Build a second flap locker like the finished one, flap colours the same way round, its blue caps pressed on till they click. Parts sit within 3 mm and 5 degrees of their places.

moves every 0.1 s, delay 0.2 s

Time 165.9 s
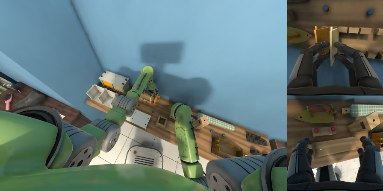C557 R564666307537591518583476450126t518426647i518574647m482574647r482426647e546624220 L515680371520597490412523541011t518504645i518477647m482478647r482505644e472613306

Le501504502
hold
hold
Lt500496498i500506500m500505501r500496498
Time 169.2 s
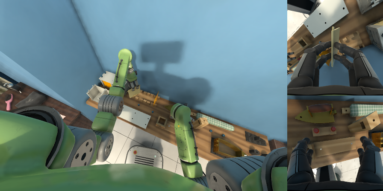C557 R564668307537591518583476450126t518426647i518574647m482574647r482426647e546626220 L473649365510598481455522587001t518503644i518487647m482486647r482502642e455602302

L458494492500519501500
L459494493500519501500
L459494492500519501500
L459494493500519501500
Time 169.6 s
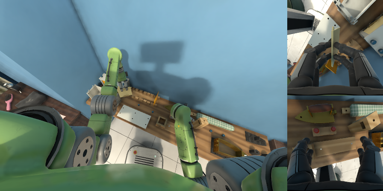C557 R564668307537591518583476450126t518426647i518574647m482574647r482426647e546626220 L457647363505598479478522595001t518503644i518487647m482486647r482502642e450598300

L459494493500519500500
L459494492500519500500
L459493492500519501500
L459494492500519501500
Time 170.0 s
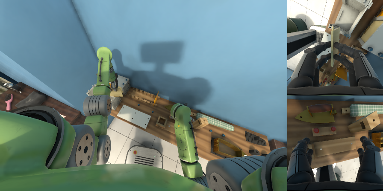C557 R564668307537591518583476450126t518426647i518574647m482574647r482426647e546626220 L436644360498598478509522597001t518503644i518487647m482486647r482502642e443595297

L459496492500518501500
L463501492500517501500
L477509495500511500500e493513498
L492516498500504500500e498512498
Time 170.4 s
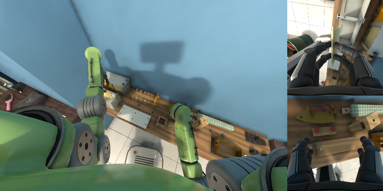C557 R564668307537591518583476450126t518426647i518574647m482574647r482426647e546626220 L420643358493598480532522592001t518503644i518487647m482486647r482502642e440596296

L499512499e500507499
L501503499
hold
hold
